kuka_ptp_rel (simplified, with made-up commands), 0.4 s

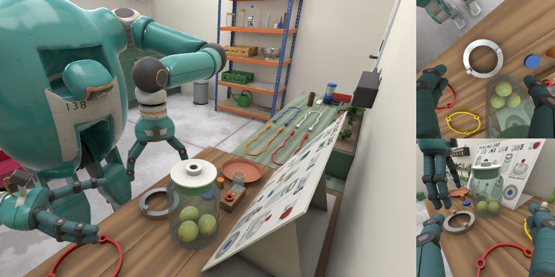R joints -3 59 -27 125 127 -8 4, 366 -157 886, 63 75 -18, 77 -64 0, 126, tips 0 -75 146, 12 74 147, -12 74 147. L joints 79 32 -69 105 -104 92 139, 377 8 884, 0 0 -100, 63 78 0, 121, tips 0 70 146, 12 -68 147, -12 -68 147. Torso joints 483. Base. Camera 740 -313 1221, -49 74 -47, 83 56 2

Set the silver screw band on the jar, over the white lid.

L: PTP_REL {A1 -2.55, A2 -1.32, A3 -2.18, A4 -0.87, A5 -3.37, A6 -2.30, A7 1.02}
L: GRIP(121.2)
